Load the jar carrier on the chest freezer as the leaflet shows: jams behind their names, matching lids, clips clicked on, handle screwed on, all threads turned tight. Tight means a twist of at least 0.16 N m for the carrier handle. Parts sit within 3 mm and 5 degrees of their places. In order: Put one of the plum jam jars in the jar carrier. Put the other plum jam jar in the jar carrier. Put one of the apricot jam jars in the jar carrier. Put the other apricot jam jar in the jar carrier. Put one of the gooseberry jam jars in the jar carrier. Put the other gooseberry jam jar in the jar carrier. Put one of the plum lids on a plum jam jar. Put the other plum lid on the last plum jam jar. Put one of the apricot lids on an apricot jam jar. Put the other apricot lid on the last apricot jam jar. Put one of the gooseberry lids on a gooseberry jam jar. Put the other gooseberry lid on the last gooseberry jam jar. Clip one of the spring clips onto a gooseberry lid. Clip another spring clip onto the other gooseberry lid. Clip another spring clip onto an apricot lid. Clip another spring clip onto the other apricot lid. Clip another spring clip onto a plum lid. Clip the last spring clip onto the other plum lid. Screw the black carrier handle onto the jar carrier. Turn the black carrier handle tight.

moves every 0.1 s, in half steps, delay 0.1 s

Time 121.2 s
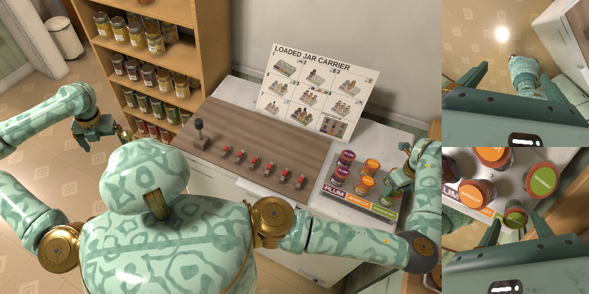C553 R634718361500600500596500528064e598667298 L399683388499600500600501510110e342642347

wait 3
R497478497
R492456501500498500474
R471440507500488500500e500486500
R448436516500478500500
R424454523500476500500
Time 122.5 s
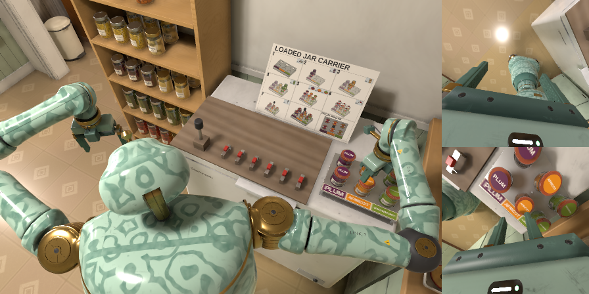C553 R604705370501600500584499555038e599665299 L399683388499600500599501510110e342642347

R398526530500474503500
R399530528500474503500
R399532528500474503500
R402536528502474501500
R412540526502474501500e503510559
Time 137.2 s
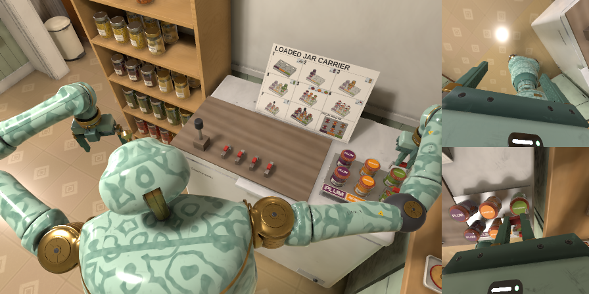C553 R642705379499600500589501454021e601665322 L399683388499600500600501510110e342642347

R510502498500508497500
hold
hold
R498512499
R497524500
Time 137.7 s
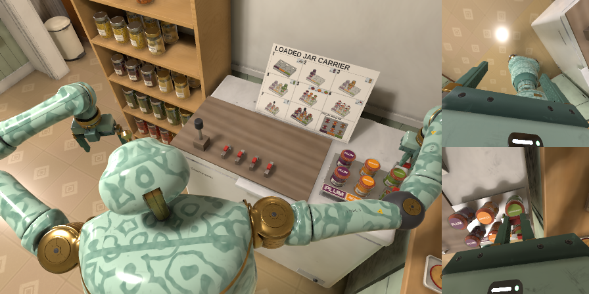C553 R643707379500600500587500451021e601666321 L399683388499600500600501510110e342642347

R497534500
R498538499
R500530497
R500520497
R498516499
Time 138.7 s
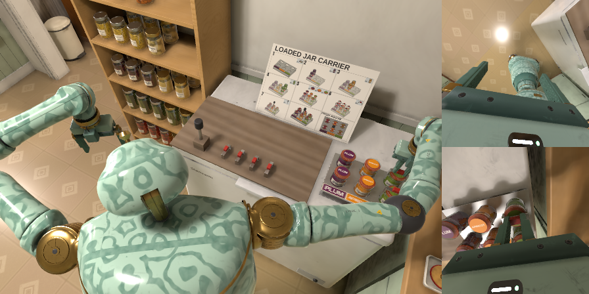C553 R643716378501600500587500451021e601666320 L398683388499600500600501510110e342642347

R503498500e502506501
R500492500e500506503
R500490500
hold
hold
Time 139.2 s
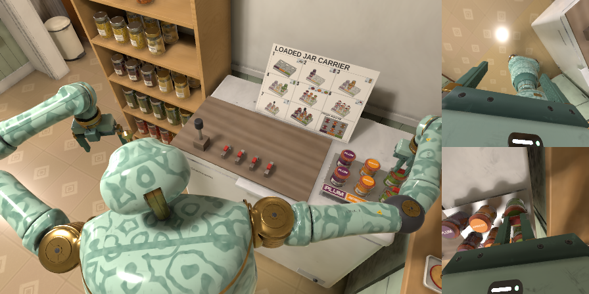C553 R643715379500600500587500451021e601667320 L399683388499600500599501510110e342642347

hold
R498500499
R497504497
R498504496
R498502499500500500513
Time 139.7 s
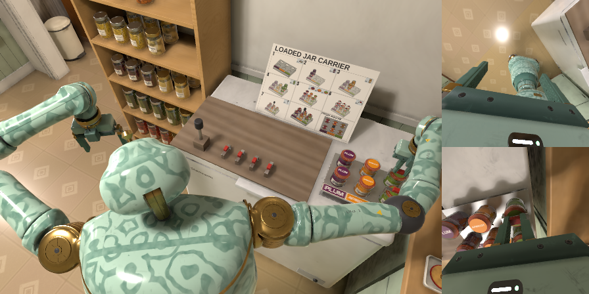C553 R643716378500600500587500451021e601667319 L399683388499600500600501510110e342642347

hold
hold
hold
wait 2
R500480500
R494456501500498500504
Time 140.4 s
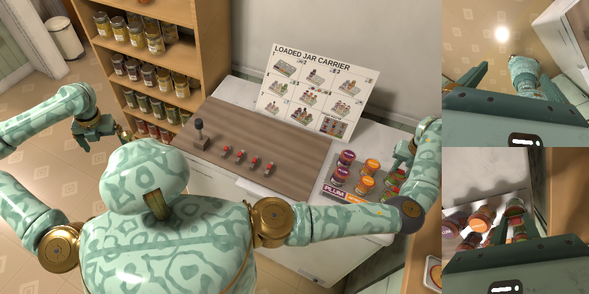C553 R643714378500600500587500451034e601667320 L399683388499600500599501510110e342642347

R476436504500484500500
R455428507500470500500
R431440511500464500500
R409462516499462502500
R398486517499462502500
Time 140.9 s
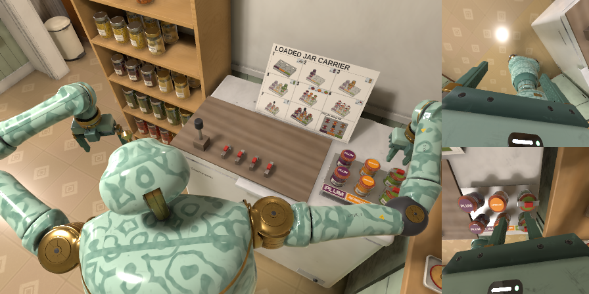C553 R629699381500600501597500475038e601665317 L399683388499600500599501510110e342642347

R395504517499462502500
R392516518499462502500
R395524517499462502500
R395528517500460503500
R395530517500462503500
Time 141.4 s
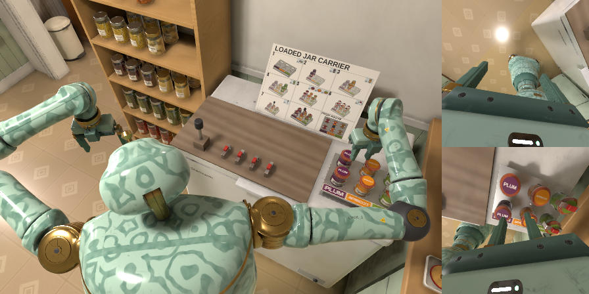C553 R601703386501600500599499510038e601665315 L399683388499600500599501510110e342642347

R394530519500462503500
R395530517500462503500
R395530517500462503500
R395530517500462503500
R396530516499462502500
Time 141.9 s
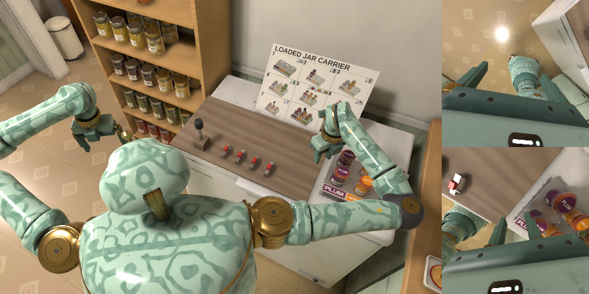C553 R573711391501600500590499544038e600666324 L399683388499600500599501510110e342642347

R395530517499460502500
R397530519500460503500
R398530517500462503500
R405530515500462503500e477506572
R416528514500462503500e473502568
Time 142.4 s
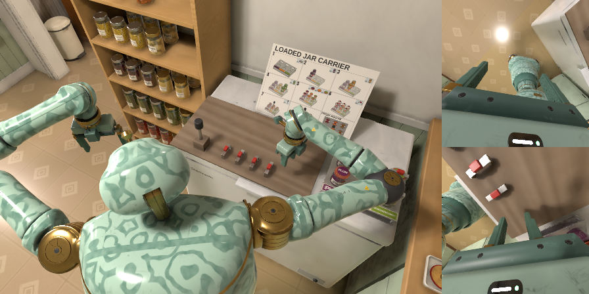C553 R548719396501600500571500571038e597668340 L399683388499600500599501510110e342642347

R437524510500462503500
R457520506502464501500
R479512503502478501500
hold
hold
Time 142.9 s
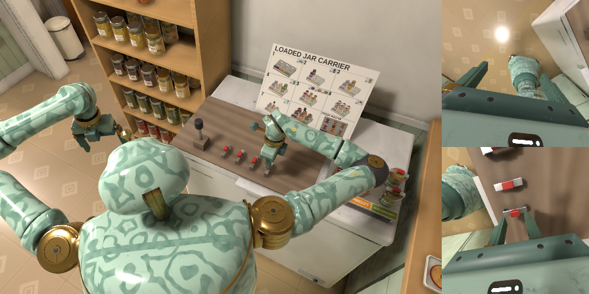C553 R536724398500600500548500588038e592669352 L399683388499600500600501510110e342642347

hold
R498516499
R498532499
R498536499
R498530499
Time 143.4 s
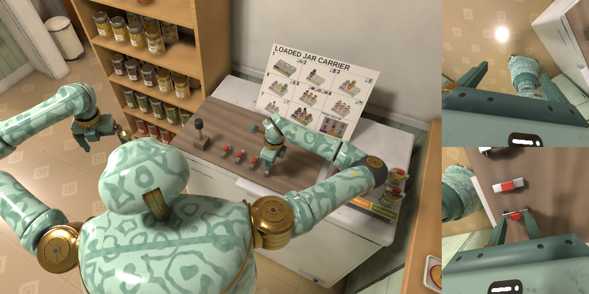C553 R536729398500600500549500587038e592671352 L399683388499600500600501510110e342642347

R500518500500500500500
hold
hold
R498500499500500500472
hold
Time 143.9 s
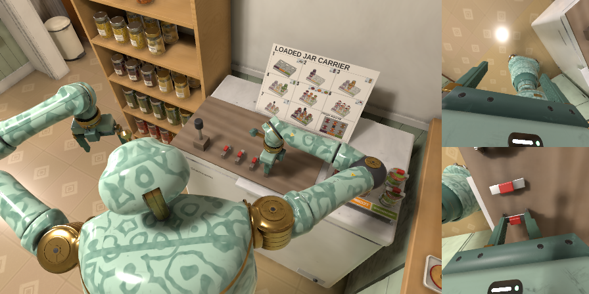C553 R536732398500600500549500587035e592672352 L399683388499600500600501510110e342642347

R501500498
hold
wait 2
R504482498500516500500
R512462495500532500500
R533448488500538500500
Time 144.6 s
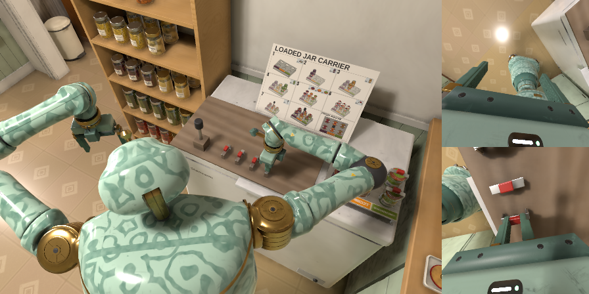C553 R536731398500600500553500585021e592671351 L399683388499600500600501510110e342642347

R556444482498538499500
R569448476498538499500
R576456474500538500500
R577462473500536500500
R580464472498536499500
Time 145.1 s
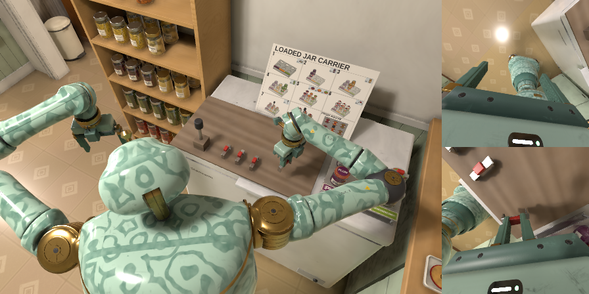C553 R553716392499600501581500558021e599666333 L399683388499600500600501510110e342642347

R580466472498538499500
R580466472498538499500e510502441
R581468474500536497500
R581470474500538497500
R583470472498538499500
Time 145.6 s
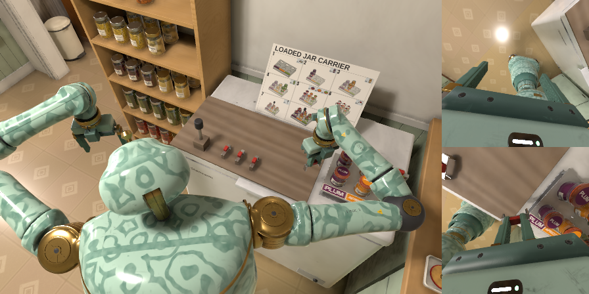C553 R575707385500600500596500527021e601665316 L399683388499600500599501510110e342642347

R583470472498538499500
R583472472498538499500
R584474473500536497500e497498472
R585480472500536497500
R585490472501538498500
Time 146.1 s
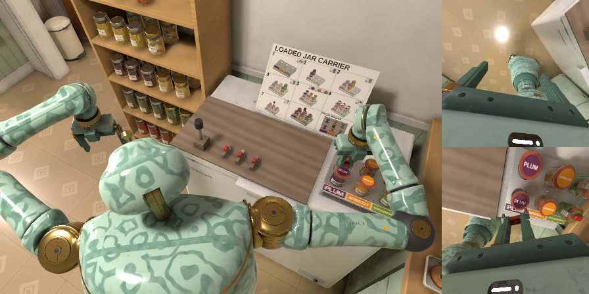C553 R597699377499600500600501491021e600664306 L399683388499600500600501510110e342642347

R583506472498538499500
R572520476498538499500
R547532484500538497500
R522534492501534498500e499520492
R507520498501520498500
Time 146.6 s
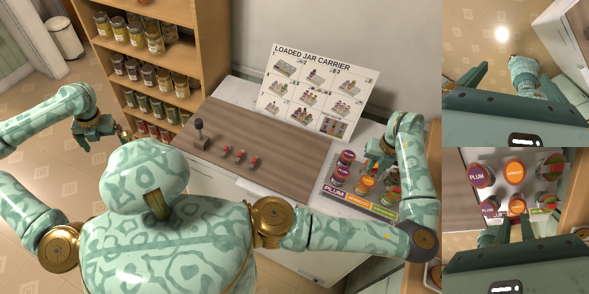C553 R614703371499600500591500460021e599664302 L399683388499600500600501510110e342642347

hold
hold
hold
R500512503500500500500
R502524504
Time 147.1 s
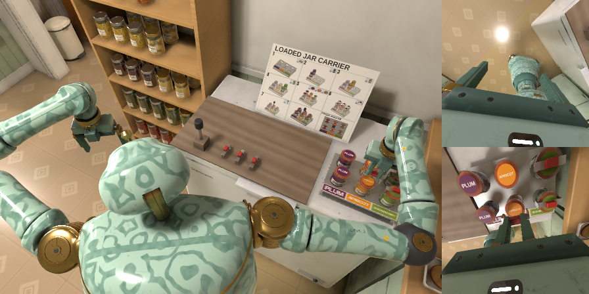C553 R615706371500600500587500452021e599667302 L399683388499600500600501510110e342642347

R500534503500502500500
R500536500
R498530499
R498520499
R498516499
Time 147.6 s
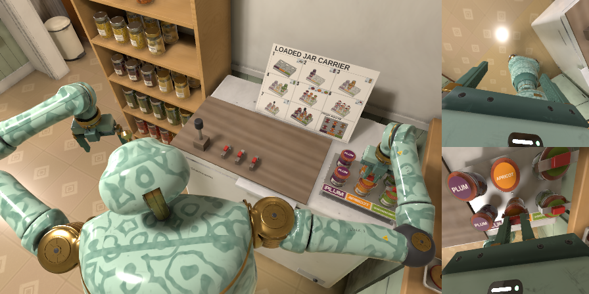C553 R615714372500600500587500451021e599669301 L399683388499600500600501510110e342642347

R500516500
R500518500
R500520500
R500514500
R498506499e500508503
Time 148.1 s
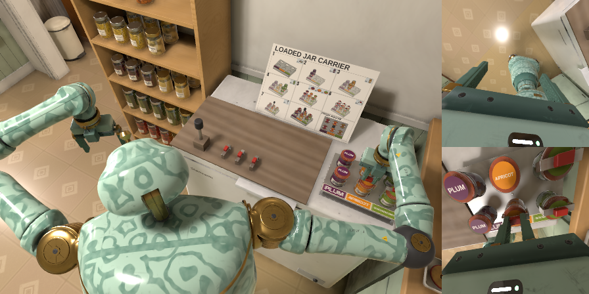C553 R615716372501600500587499451021e599669301 L399683388499600500600501510110e342642347

R500496500
R500490500
R498488499
hold
hold
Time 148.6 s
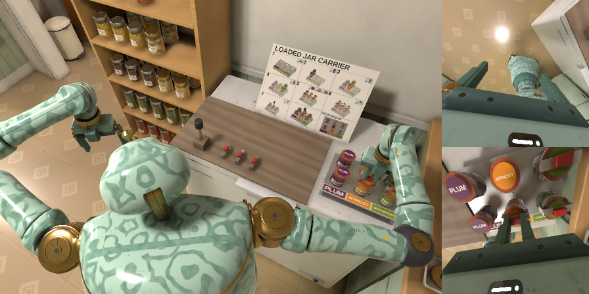C553 R615714372501600500587499451021e599669301 L399683388499600500599501510110e342642347

hold
R498500499
R500504497
R500504497
R500502497500500500513
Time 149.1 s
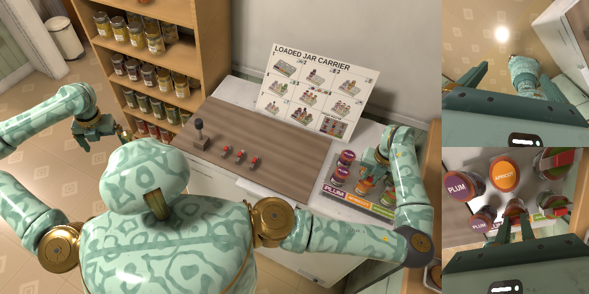C553 R615716372500600500587500451021e599669301 L399683388499600500600501510110e342642347

hold
R500500500
hold
hold
hold
R498480499
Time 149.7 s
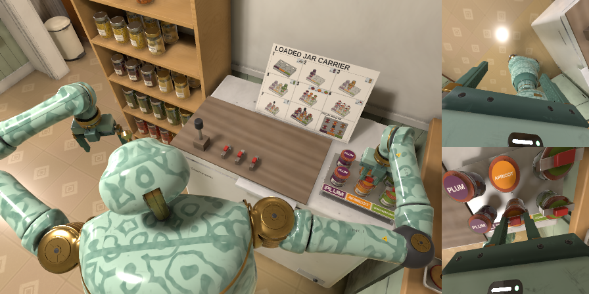C553 R615716372500600500587500451034e599669301 L399683388499600500600501510110e342642347

R494456501500496500504
R479436506500484500500
R460428514500470500500
R440442523499464502500e504486527
R422464529499462502500e505496532
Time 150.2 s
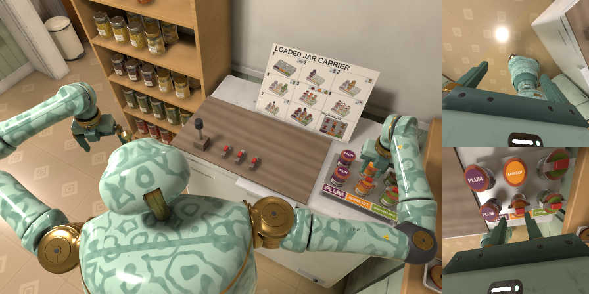C553 R609702374500600501594500465038e600665305 L399683388499600500599501510110e342642347

R412488531500460500500e505502532
R409504532500462500500e504502539
R411514530499462502500e504504539
R412522531499462502500e503506544
R412526531500462503500
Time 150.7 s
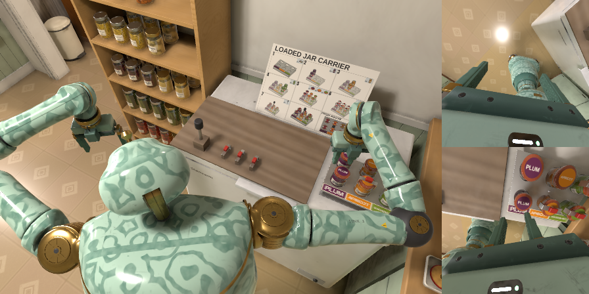C553 R588700381501600500600499497038e601665313 L399683388499600500599501510110e342642347

R411528533500462503500
R413528530502462501500
R413528530502462501500
R412528531500462503500
R412530531499462502500
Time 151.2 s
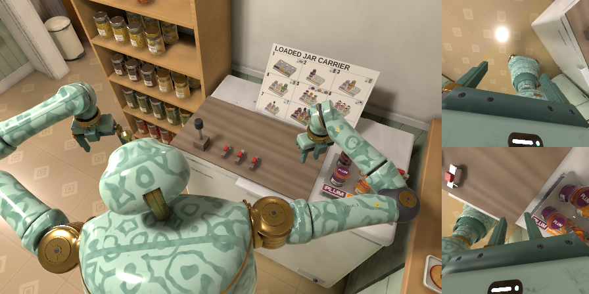C553 R564708390501600500595499532038e600666328 L399683388499600500599501510110e342642347

R415530531500462500500
R414530533502462501500
R415528531502462501500e466504579
R415530531502462501500
R418530531502462501500
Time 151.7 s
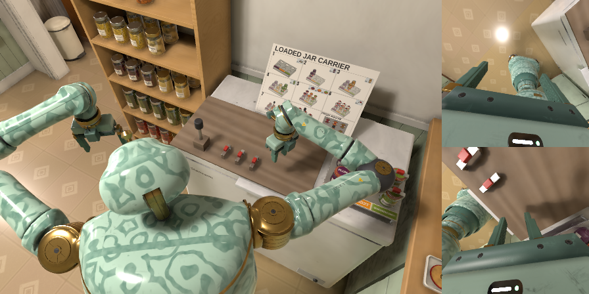C553 R538717400501600500575500566038e591668354 L399683388499600500600501510110e342641347

R424530526500462503500
R442526520500462503500
R463520514502466501500
R481512508502480501500
R493504502502492501500
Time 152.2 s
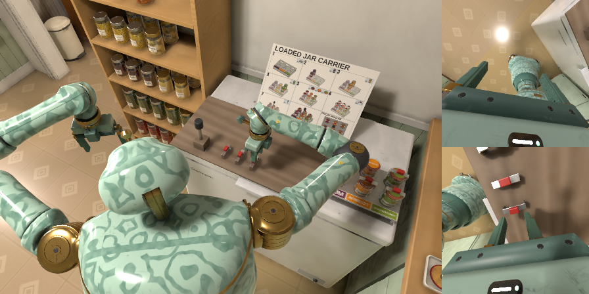C553 R522724405500600500549500587038e583671366 L399683388499600500600501510110e342642347

hold
hold
R500514500500502500500
R498532499
R498534499
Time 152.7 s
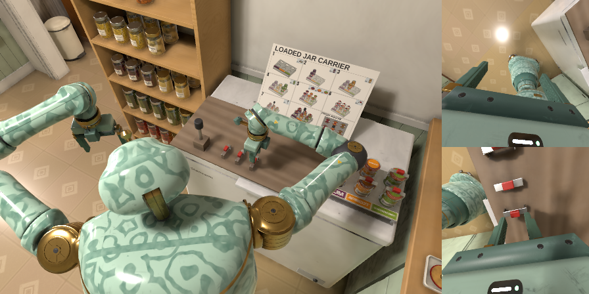C553 R522726406500600500548500588038e583672366 L399683388499600500600501510110e342642347

R501528498
R501516498
R501508498
R500502500
hold
